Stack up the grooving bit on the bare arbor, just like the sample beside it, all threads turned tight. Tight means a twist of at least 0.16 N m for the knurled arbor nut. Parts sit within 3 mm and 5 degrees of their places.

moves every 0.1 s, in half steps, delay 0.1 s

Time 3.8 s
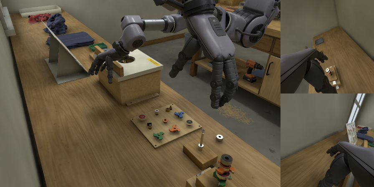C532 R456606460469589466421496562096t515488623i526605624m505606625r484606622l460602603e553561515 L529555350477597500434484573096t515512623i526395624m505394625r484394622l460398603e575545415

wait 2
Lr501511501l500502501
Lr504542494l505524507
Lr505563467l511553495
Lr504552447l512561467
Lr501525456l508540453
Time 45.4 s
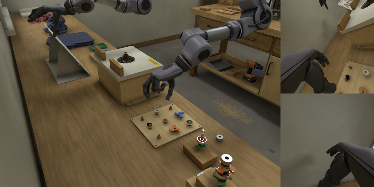C532 R390564500443580481418444509096t515488623i526605624m505606625r484606622l460602603e499555561 L515611429482597481598518499060t515491624i524416626m505416625r489460566l473462559e614554480

hold
hold
hold
hold
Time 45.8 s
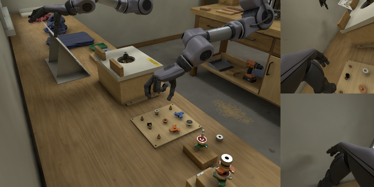C532 R391564499443580481418444509096t515488623i526605624m505606625r484606622l460602603e499555561 L516611428482597481598518499060t515491624i524416626m505416625r489460566l473462559e614554480

L492512507495500496500t500499500m500501500
L483528514491498491500t500495500i500503500m500504500
L474542523487496489500t500492500i499507500m500508500
L471552527484496488500t500495500i499510500m500505500
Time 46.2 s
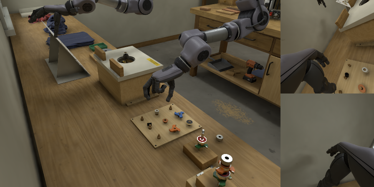C532 R390564499443580481418444509096t515488623i526605624m505606625r484606622l460602603e499555561 L514615430486596477599514499056t515488624i524417626m505418625r489460566l473462559e606559488

L468562529482498487500t500496500i500505500m500505500
L467566527481498485500t500497500i500504500m500505500
L473562517482496484500t500496500m500504500
L481554508483496486500t501500500i500502500m500501500
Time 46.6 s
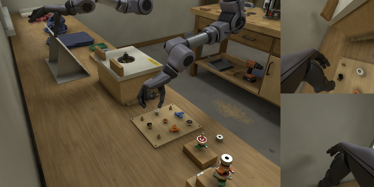C532 R390564499443580481418444509096t515488623i526605624m505606625r484606622l460602603e499555561 L507629435497593464600504500043t515483624i523425626m505425625r489460566l473462559e590562501

L491540500484498488500t500495499i500504499m500502499r500500499l500500499
L497526499488498491500t500499500i500501500m500501500r500500501l500500501
L500514500t500497500i500501500r500500501l500500501
L500504500497500499500t500500501i500498500r500500501l500500501
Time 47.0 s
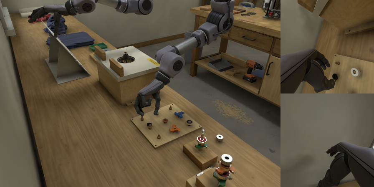C532 R390564499443580481418444509096t515488623i526605624m505606625r484606622l460602603e499555561 L506636435505589456600495502038t515480624i523428625m505427625r489460566l473462559e585563504

hold
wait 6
L502500499
hold
hold
